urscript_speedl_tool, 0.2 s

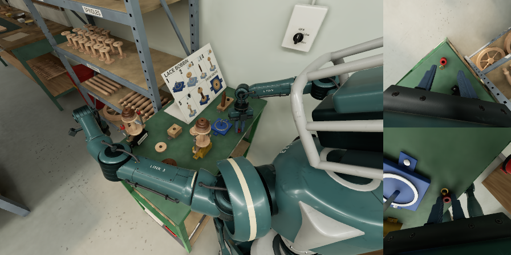R 218 692 598, 3 97 -25, 99 0 13, 18. L -421 647 475, 1 100 0, 0 0 100, 48. Base. Camera 711, -3 74 67, 100 4 0

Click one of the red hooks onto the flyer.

speedl(in_tool([-0.032, -0.019, -0.095, 0.02, 0.00, 0.08]), a=5) # right
rq_move(254) # right
speedl(in_tool([0.000, 0.000, 0.000, 0.00, 0.00, 0.00]), a=5) # left
rq_move(144) # left
set_base([0.000, 0.000, 0.00])
